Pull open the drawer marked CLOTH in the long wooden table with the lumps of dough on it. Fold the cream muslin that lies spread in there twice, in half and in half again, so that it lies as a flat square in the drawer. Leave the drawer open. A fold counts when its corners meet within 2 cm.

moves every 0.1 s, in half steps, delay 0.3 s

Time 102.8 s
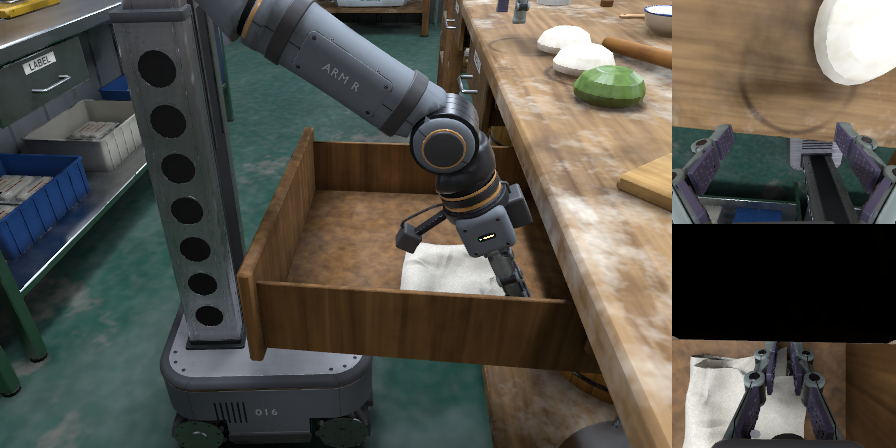C533 R554599368545589495487500401015e465499387 L591552532500600500501500400106e510500532

hold
hold
hold
R497504499501500502485
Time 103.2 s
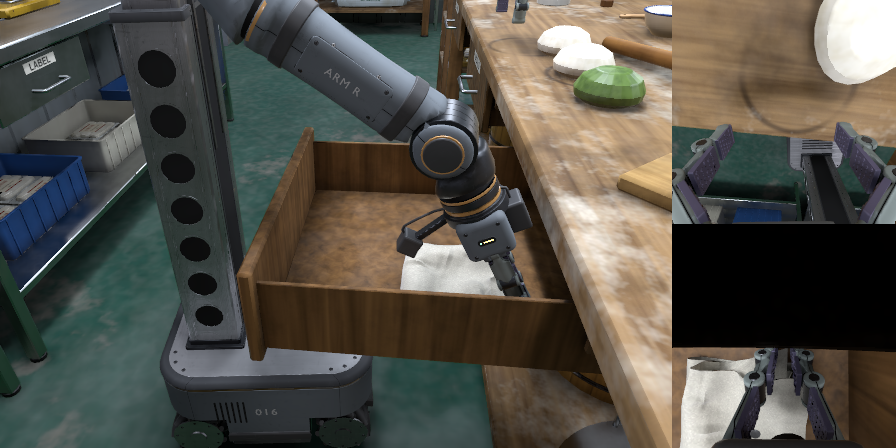C533 R554600368545589495487500401015e466499388 L591552532500600500501500400106e510500532

hold
hold
R497504499498500501500
hold
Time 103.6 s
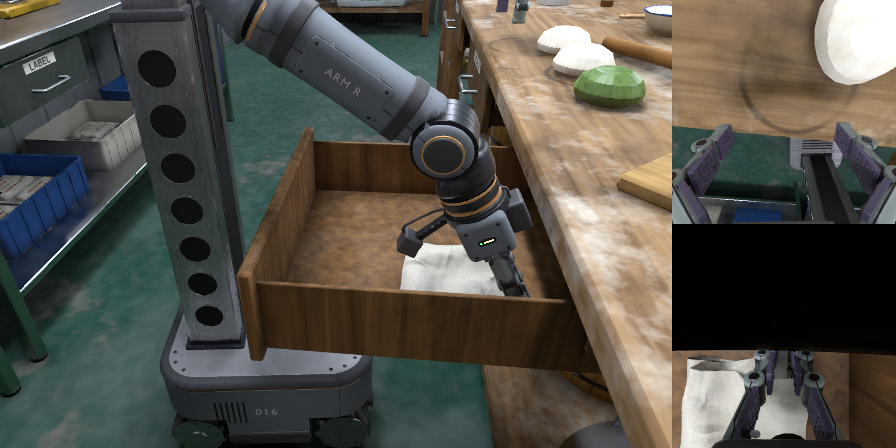C533 R554600368545589495487501401014e466499387 L591552532500600500501500400106e510500532

R496502501
hold
hold
hold
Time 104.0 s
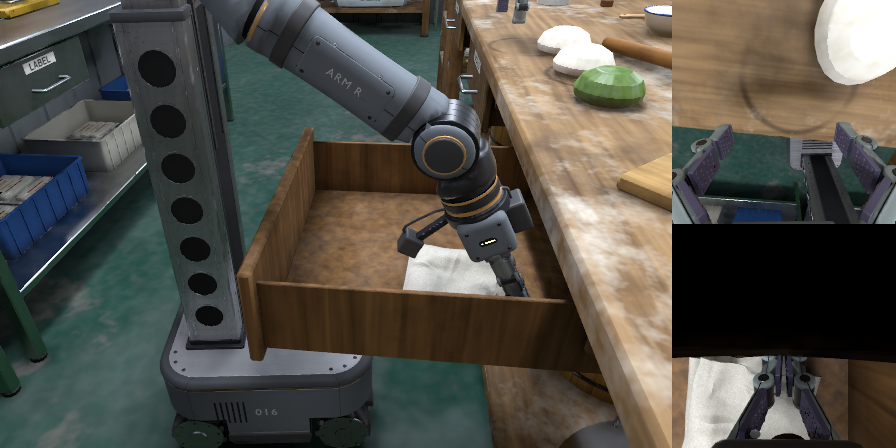C533 R554600368545589494488500401002e466499388 L591552533500600500501500400106e510500532

R492488501
R485476500501500502500
R483470499501506508500
R484472501503510516500
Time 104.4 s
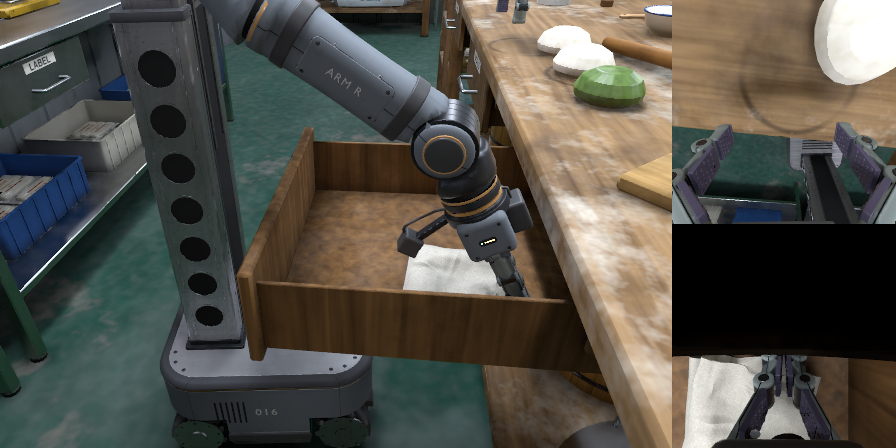C533 R554599368545589494487500401001e466499387 L591552532500600500501500400106e510500532

R482478502503516524500
R476482503505518528500
R473492502504516526500
R475504502505512522500
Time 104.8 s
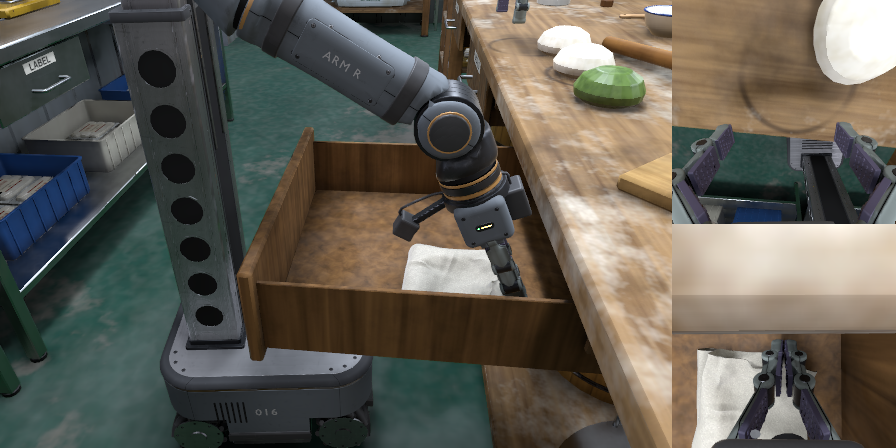C533 R551595368537593494482500402001e463497384 L591552532500600500501500400106e510500532

R487516500
R498522501502504506500
R504516501
hold
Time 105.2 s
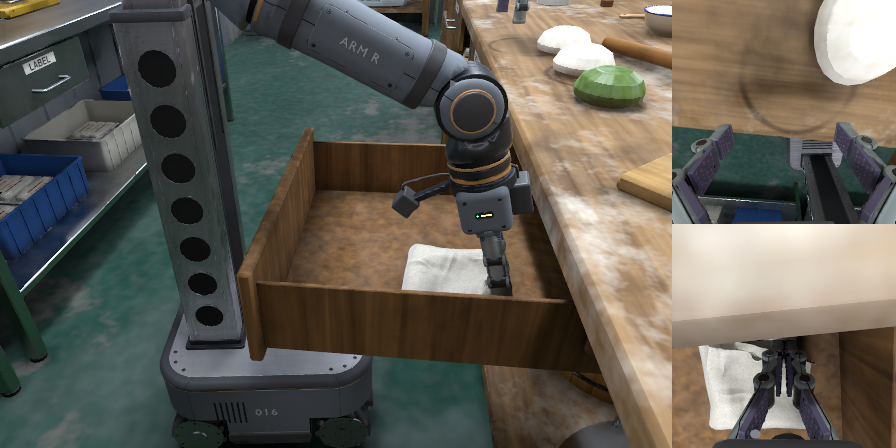C533 R547596368524597494474500403001e466497384 L591552532500600500501500400106e510500532

hold
hold
hold
hold
